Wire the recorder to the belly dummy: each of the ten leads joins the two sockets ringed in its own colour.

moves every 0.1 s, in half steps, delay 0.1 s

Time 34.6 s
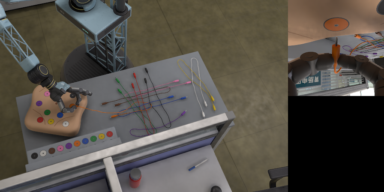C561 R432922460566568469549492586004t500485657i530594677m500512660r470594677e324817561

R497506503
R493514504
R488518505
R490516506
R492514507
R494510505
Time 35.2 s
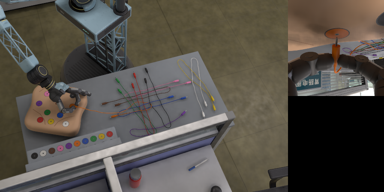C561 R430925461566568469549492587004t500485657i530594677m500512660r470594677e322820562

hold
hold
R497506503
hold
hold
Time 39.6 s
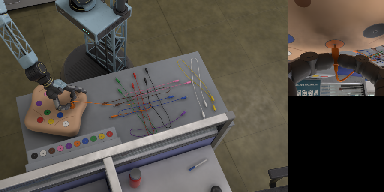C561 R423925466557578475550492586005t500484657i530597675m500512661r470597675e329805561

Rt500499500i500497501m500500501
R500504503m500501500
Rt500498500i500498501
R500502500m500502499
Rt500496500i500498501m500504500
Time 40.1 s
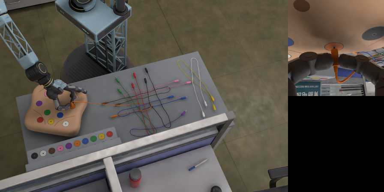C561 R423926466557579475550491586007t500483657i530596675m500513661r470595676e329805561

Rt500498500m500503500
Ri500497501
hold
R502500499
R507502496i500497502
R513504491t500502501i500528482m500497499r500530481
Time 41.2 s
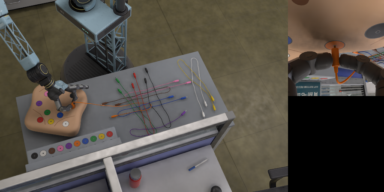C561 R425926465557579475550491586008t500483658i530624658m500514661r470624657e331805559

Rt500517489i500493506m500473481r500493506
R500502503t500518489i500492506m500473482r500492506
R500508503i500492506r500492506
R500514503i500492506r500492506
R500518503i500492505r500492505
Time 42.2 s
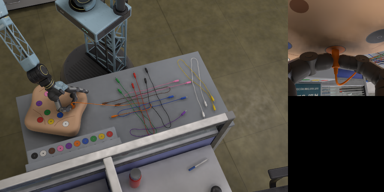C561 R424928465557579475550491586006t500484657i530609669m500513659r470604672e330806558

hold
R501514502i500492505r500496502
R501508502t500513492i500494504m500478487r500497501
R501504502t500505498i500498501m500492497r500499500
R501502502t500499500i500500499m500499500r500502499
R503500500m500501500
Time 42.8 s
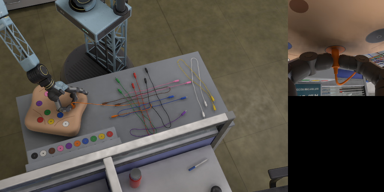C561 R424928465557579476550491586006t500483657i530609669m500513659r470597675e330806558

Rt500499500i500501500
Rt500499500i500498501m500500499
Rt500497500i500499501m500502500
Rt500496500m500503500
hold
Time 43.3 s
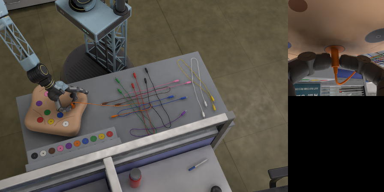C561 R425928465557579475550491586011t500481657i530610668m500515659r470600674e330806558

Rm500501500
R494490502t500501500
R488474508
R485448510501494504500i500502499m500501500r500505498e504464529
R489424512505486509500i500509494r500514491e517444525
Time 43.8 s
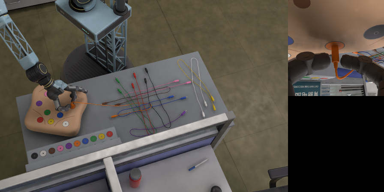C561 R423923466556579476549492587014t500480657i530610669m500517660r470601674e330803562

R523416512509476516500i500512491r500516490
R566426515512470524500i500510492r500514490
R602452517511468525500t500500501r500512491e589434431
R618480517510470523500i500505496r500508493e594452419
R623504520508470522500i500505496r500506495e588482409
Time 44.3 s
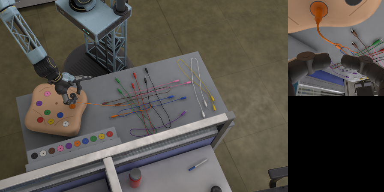C561 R439908471544589495528491595015t500480658i530621660m500518660r470621660e347786552

R629520521507470523500e573518398
R630538522507470526500e558558387
R625554522504470526500i500502498e556588378
R613566521501470526500e568588383
R598572519500472524500e591560398
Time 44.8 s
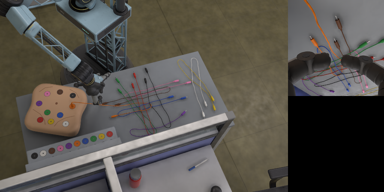C561 R470919477523597508504491600015t500480658i530623659m500518660r470624657e365800524

R582574519500476521500
R574570518499478520500
R566568515497480518500
R559568513497480515500
R547566512496482514500e583534455
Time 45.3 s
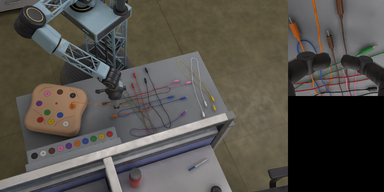C561 R487936481506599510487491599015t500480658i530623659m500518660r470624657e387806509

R526554506496486511500
R508538503498490507500
hold
hold
hold
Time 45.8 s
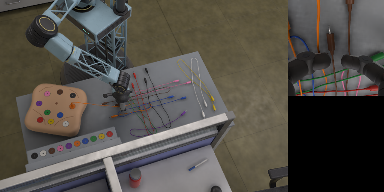C561 R491946482498600509478491597015t500480658i530623659m500518660r470624657e400812502

R500500500
hold
R496504498500496500500
R490508495500490500500
R485514492500486500500
R484520490500484500500
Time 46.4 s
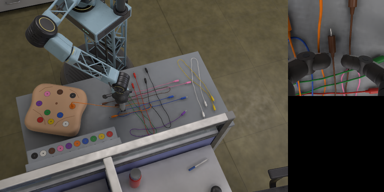C561 R490948481498600509473491596015t500480658i530623659m500518660r470624657e399813502

R488524492498486501500
R493522495
R500512500
Rt500499501
Rt500498501
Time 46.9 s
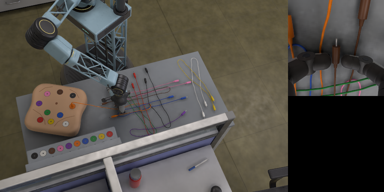C561 R488951480497600507467492594014t500481657i530623659m500518660r470624657e399815501

R500506503
Rt500499501i500502498
R498504501t500503501m500496500
Rt500504501
R496504501m500496500
R497504503t500503501m500496500
Rt500500501i500502498m500497498
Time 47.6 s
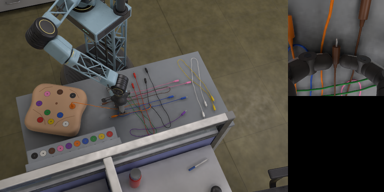C561 R488951480497600507467492594009t500483657i530622659m500515660r470624657e399815501

Rt500503499i500499501m500492496r500496503
Rt500507497i500495504m500487493r500493506
Ri500492506m500487493r500493506
Rt500507497i500491507r500492506
Ri500492506m500488494r500492506
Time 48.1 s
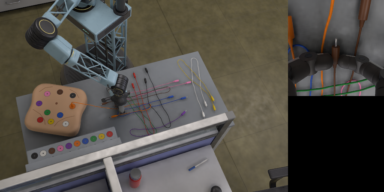C561 R488951480497600507467492594006t500484657i530615665m500512659r470618663e399815501

R498494501t500510495i500492505m500484491r500492506
R498478501i500496503m500483490r500492505
R498454501t500511495i500497502m500483490r500492505e486478512
R500428503i500496502r500494504
R495412497502502499500i500499501m500482490r500493504
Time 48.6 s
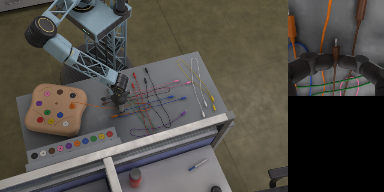C561 R488947480497600508467492594005t500484657i530608670m500512659r470607670e398813502

R488404486502506496500i500498501r500495503
R474408473503512492500i500497501r500498501e449462536
R458414454505522488500i500499501r500498501e432478538
R444418438504532483500i500497501e417488542
R432416427504538480500
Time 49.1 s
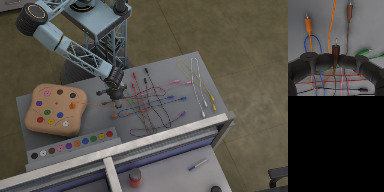C561 R483924475503600509475492596004t500485657i530603673m500512660r470601674e388802510

R422420416503544476500i500502498r500498501
R415434407502546475500
R409452401499548474500e416520543
R404466398498546476500e424530537
R403478396496544477500e431538533
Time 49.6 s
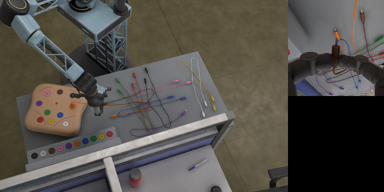C561 R462905450527596505514491599004t500485657i530601675m500512660r470599675e362803524

R403490396492542478500e438544527
R404498395490538479500
R401502395490534479500
R403504394487528479500
R404504395487522479500
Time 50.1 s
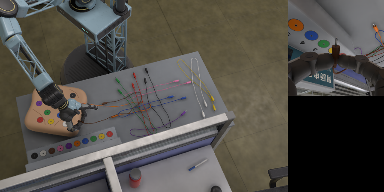C561 R438903423544589488544490589004t500485657i530601675m500512660r470599675e349816528

R403504396486516481500
R403504396487510482500e481590487
R409508401487506482500
R420514410487504482500
R451530440487502485500
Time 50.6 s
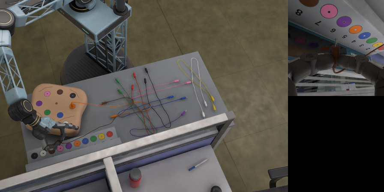C561 R415904396557578475551490585004t500485657i530601675m500512660r470599675e346838524

R489550478488502486500
R511560504491502489500
R512552511
R504534507
hold
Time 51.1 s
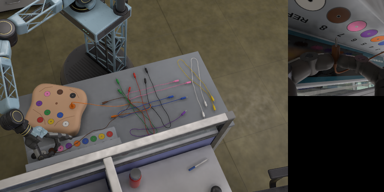C561 R412915392563571469552491585004t500485657i530601675m500512660r470599675e343850525

R500504503
hold
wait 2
R500498500
hold
R498502501
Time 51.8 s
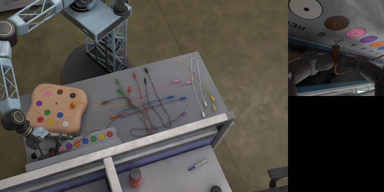C561 R412917392563571469552491585004t500485657i530601675m500512660r470599675e343850525

R495510504
R492516507
R491518508
R491516508
R492514507
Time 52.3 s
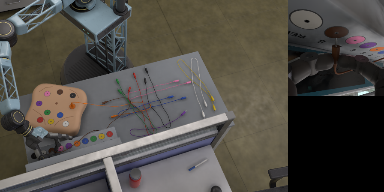C561 R410920394563571469552491585004t500485657i530601675m500512660r470599675e342852526

R495510504
hold
hold
hold
R495500504m500483490r500499500
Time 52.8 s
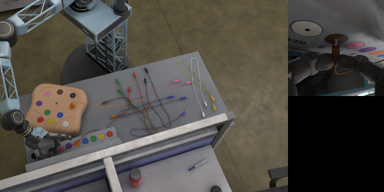C561 R410921394563571469552491585004t500485657i530601675m500512660r470599675e341852527

R492498507t500509495m500485491e492504509
R488496510t500508496m500486492r500499500e488508513
R485494510499500498500t500507497m500487493r500498501e486506515
R482494513m500488493r500497501
R481496514t500507496
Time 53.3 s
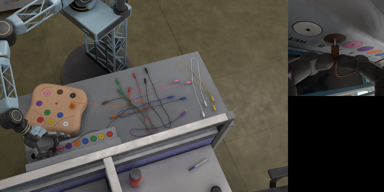C561 R407920396564570469551492585005t500484658i530601675m500512660r470596676e339853529

R482498513499500498500m500489494
R486500512m500490494
R491502508
hold
Rm500490495
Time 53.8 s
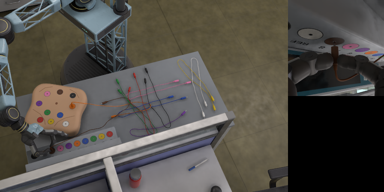C561 R405920398564570468551492585005t500483658i530601675m500512660r470594676e337853532

hold
hold
R498504504502502499500t500512492i500509494m500483489r500504498
R497508505t500518488m500474482
R497514505t500519487i500507495r500502499
R498520504500500500500t500520487m500473481r500499501
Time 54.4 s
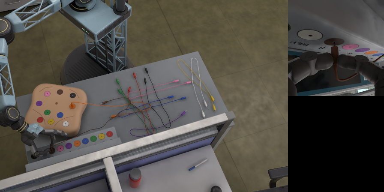C561 R404920398564569468552492585005t500483658i530604673m500512660r470597675e336854532

R500520503i500504497r500498501
R500524503
R501522502
hold
hold
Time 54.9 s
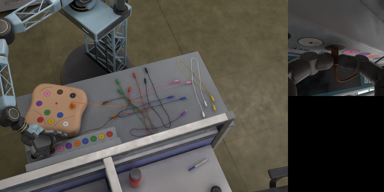C561 R404922398564569467552492585005t500484658i530602674m500512660r470595676e336855532

hold
R501514504
R503508503t500515491i500505497m500478486
R501504502t500505497i500502499m500492496
R501500502t500499500i500501500m500499500
R501498502m500501500
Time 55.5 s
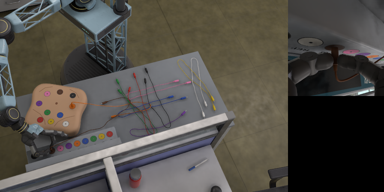C561 R404922398564569467552492585005t500483658i530603673m500512660r470595676e336855532

Rt500499500
Rt500499500i500498501m500501500
Rt500497500i500503499m500504500r500505497
Rt500495500i500510494m500507500r500513493
Ri500516489m500505500r500520489
Rt500498500i500511492r500519488
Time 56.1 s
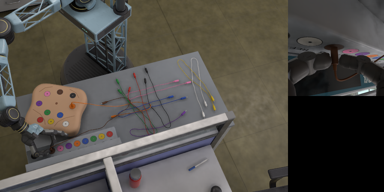C561 R404922398564569468552491585013t500480658i530606672m500516660r470600673e336855532

R495490504t500501500i500507495r500515489
R491476508i500506495r500510492
R488450510501504502500i500507494
R489428512504510505500i500507494r500503497
R511422525508518509500i500505495r500501499e487420527
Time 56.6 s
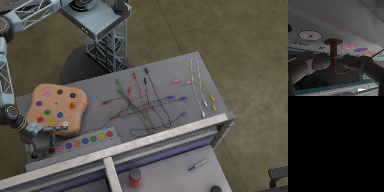C561 R403915400563570467554491584016t500479658i530621661m500519660r470624658e334847535

R539434545512524514500e486420533
R564454561512526514500e489418536
R574472568510524512500e502402527
R581492573512522511500e522388516
R581502573512520511500e536382508
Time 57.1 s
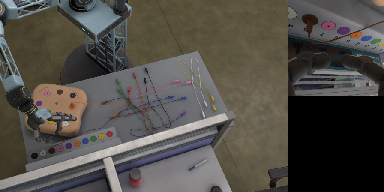C561 R412903411549578462569491572016t500479658i530624657m500519660r470624657e332829541

R582502574512520508500e544392502
R582500574512520508500e556394497
R584502573514522507500e573390490
R588502575515522508500e590384488
R591508580515524508500e603388485
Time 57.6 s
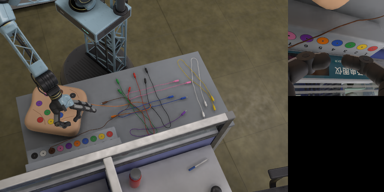C561 R435904432534586462584491554016t500479658i530624657m500519660r470624657e351793541

R592514585516524510500e613398481
R596520586518526508500e619414479
R598526589519528507500e621430475
R598534589520528504500e616450472
R594538588520528504500e609466467
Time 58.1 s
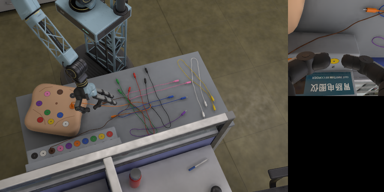C561 R459909454520593468594491532016t500479658i530624657m500519660r470624657e381772537

R591546588520528504500e601486461
R591552588520526504500e594500456
R589558585520526504500e589512453
R586562584520526501500e583522449
R582560580518526500500e576530450
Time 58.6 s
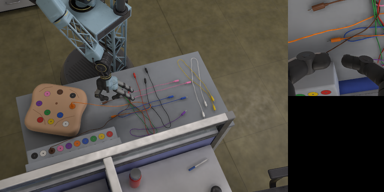C561 R482922476510597480599491507016t500479658i530624657m500519660r470624657e406771526

R578558575517524498500
R569554567516522500500
R564550561514520498500
R554550554513518497500
R546552547513518497500e540544463
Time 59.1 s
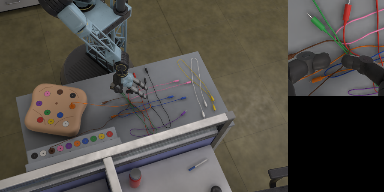C561 R500936494507599492599492485016t500479658i530624657m500519660r470624657e423779516

R529550530510514496500
R513542512509510498500
R501524502
hold
hold
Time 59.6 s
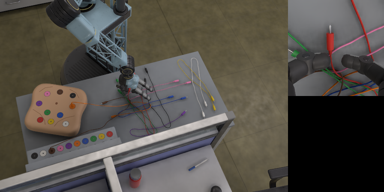C561 R505946500508600498597492476016t500479658i530624657m500519660r470624657e427787511

hold
R499502508500504500500
R496508517500508500500
R496514522499510498500
R497518518499508498500
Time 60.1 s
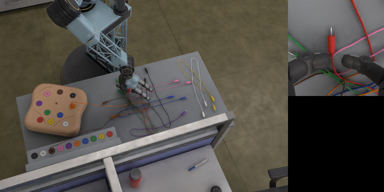C561 R504947502508600498596492472016t500479658i530624657m500519660r470624657e429786511

R499518511500506500500
R500516506
R498510501
hold
R500504500t500501500m500498500
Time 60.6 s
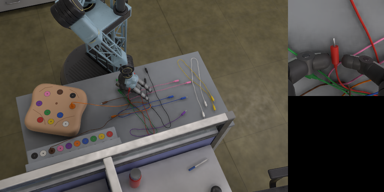C561 R504951504508600497595491469016t500480658i530624657m500519660r470624657e432787511

Rt500504500m500495500
Rm500495500
Rm500495500
Rt500500501m500495500
Rt500501499i500499502m500495498r500499501
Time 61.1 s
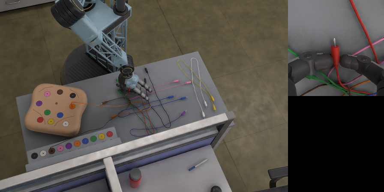C561 R504951504508600497595491469009t500483657i530624657m500515660r470624657e432787511

Rt500505498i500496504m500490495r500494505
Rt500508496i500493506m500486492r500493506
Ri500493506r500492506
Ri500492506r500492506
Ri500492506r500492506
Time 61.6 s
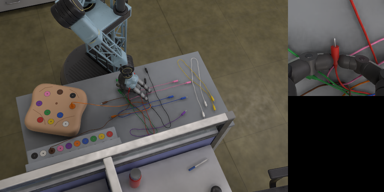C561 R504951504508600497595491469006t500484657i530618663m500513659r470617664e432787511

Ri500492506r500492505
Ri500492505r500492505
Ri500492505r500492505
Ri500493504r500492505
Ri500492504r500492505
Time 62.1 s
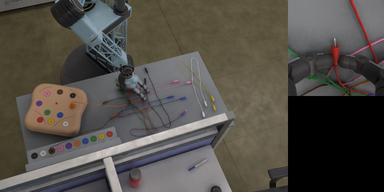C561 R504951504508600497595491469005t500484657i530606671m500512659r470606671e432787511

hold
Rt500508496i500493504r500494503
Ri500492504r500496502
R497498500t500510495m500484491
R494486500t500511494i500494503m500482490r500495502
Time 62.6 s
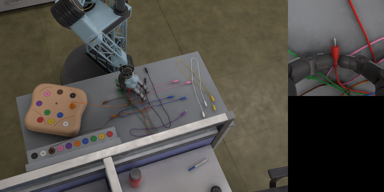C561 R504951504509600497595490469005t500484657i530602673m500512659r470603672e432786511

R493474498i500494503
R493464495i500495502r500496502
R495460494t500511494r500496502
R495462494e473482515
R495472497e479488510
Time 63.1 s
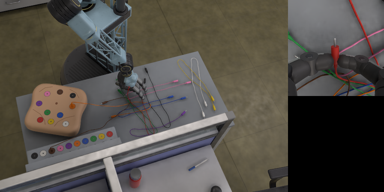C561 R503944503509600497595491469005t500484657i530595676m500512659r470597675e428782514

R496486498e488494505
Re497498500
hold
hold
R500484500
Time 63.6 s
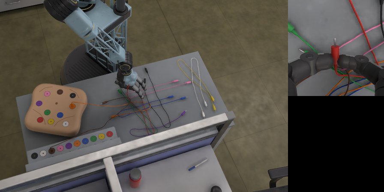C561 R502941502508600497595491469005t500484657i530594676m500512659r470595676e426781515

R500464497
R498442489500496500500
R492430475500490500500e450478525
R488432452500478500500e434496512
R482440431500468500500e426516500
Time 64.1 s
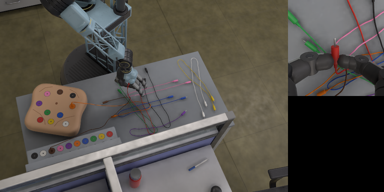C561 R502930500509600497596491472005t500484657i530594676m500512659r470595676e420776519

R478440408500460500500e423532490
R475438395500456500500e427542486
R472436384500452500500e435548482
R472438379498448501500e448550479
R472444373492448499500
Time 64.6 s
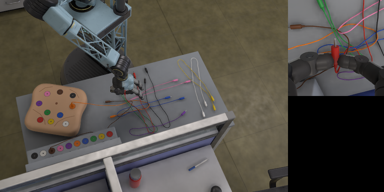C561 R496913474509600501599491511005t500484657i530594676m500512659r470595676e399786516

R472452373482448494500
R471466369470448486500
R470476367459450480500e429546500
R471490369452454472500e410564503
R475502376452456465500e406576504
